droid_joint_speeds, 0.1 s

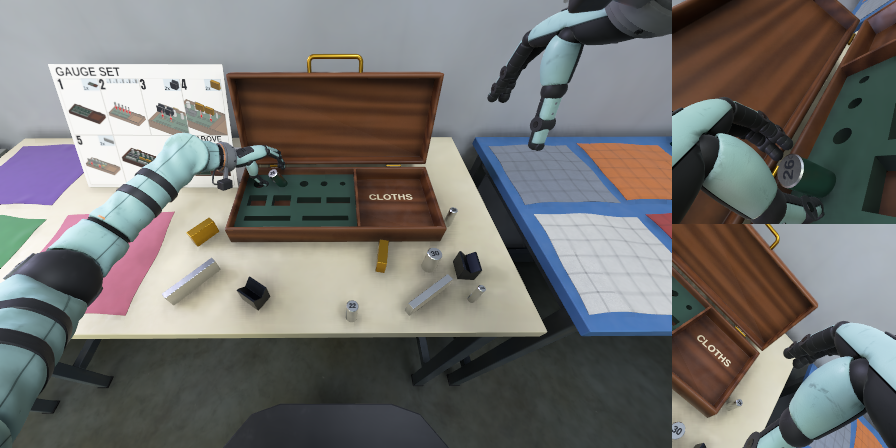R joints 121 85 -72 124 -118 105 -145, 423 -199 367, 0 0 -100, 100 0 0, 81, tips 13 -10 103, 18 89 104, 3 90 105. L joints 58 40 -34 63 107 -51 -22, 673 160 72, 19 -35 -92, -67 63 -38, 46, tips 13 -10 104, 17 -69 105, 4 -68 106. Torso joints 237. Base. Head 0 43. Camera 145 0 517, 63 0 -77, 0 -100 0

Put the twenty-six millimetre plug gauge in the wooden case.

[0.00, 0.00, 0.00, 0.00, 0.00, 0.00, 0.00, 0.00, 0.000, 0.000, 0.000, 0.000, 0.000, 0.000, 0.000, 0.000, 0.000, 0.01, -0.04, 0.00, -0.05, 0.00, 0.01, -0.04, 0.43, 0.000, 0.000, 0.000, 0.000, 0.000, 0.000, 0.000, 0.000, 0.000, 0.000, 0.000, 0.000, 0.00, 0.00, 0.00]
